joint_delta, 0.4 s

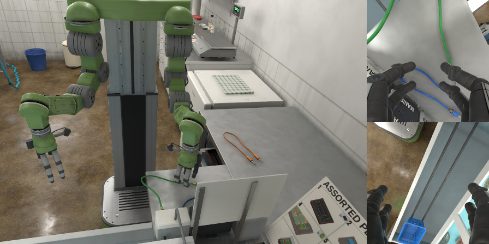R joints 20 -23 85 57 105 165 59, 443 -328 981, -1 0 -100, 90 44 0, 126, tips 18 -74 147, 18 74 147, -18 74 147, -18 -74 147. L joints -3 -5 67 50 122 145 87, 534 173 941, 1 0 -100, -78 62 -1, 39, tips 19 28 146, 18 -28 146, -18 -28 146, -18 28 147. Torso joints 739. Base. Camera 1242 -55 1694, -80 22 -55, 21 97 8

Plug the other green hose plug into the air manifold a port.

R500503491506502497503500i500500500m500500500r500500500 L564414495588492512643501t500501500i500500500m500500500r500500500 T502 B500500500
